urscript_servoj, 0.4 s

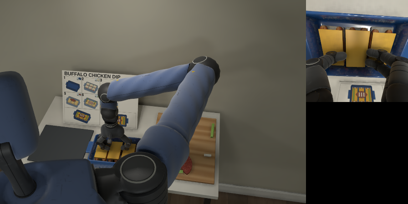R joints 84 43 -111 108 -68 -12 87, 670 -241 54, 0 0 -100, 41 91 0, 50, tips 0 -39 162, 15 33 160, -15 33 161. Torso joints 887. Camera -334 -163 1332, 69 -19 -70, -28 -96 -2
servoj([1.4609, 0.7523, -1.9289, 1.8766, -1.1817, -0.2080, 1.5264])
rq_move(172)
set_thumb([0.000, -0.039, 0.162])
set_index([0.015, 0.033, 0.160])
set_middle([-0.015, 0.033, 0.161])
set_torso([0.887])

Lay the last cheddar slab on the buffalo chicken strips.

servoj([1.4790, 0.7534, -1.9378, 1.8864, -1.1819, -0.1994, 1.5350])
rq_move(156)
set_thumb([0.000, -0.043, 0.167])
set_index([0.015, 0.040, 0.168])
set_middle([-0.015, 0.040, 0.168])
